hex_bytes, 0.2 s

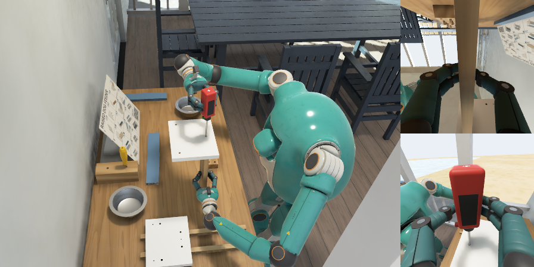R 54 768 974, 41 17 -89, -91 -1 -42, 35, tips 0 -25 144, 12 27 147, -12 27 147. L 56 1140 961, -14 -1 99, -99 -5 -14, 11, tips 0 14 145, 12 -15 146, -12 -14 146. Base. Camera 1283, 2 68 73, 100 -4 0

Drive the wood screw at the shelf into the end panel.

7F77F4804800800800D6F800800800800800800800800800800800800800800800FFF800800800800800800800800800800800800
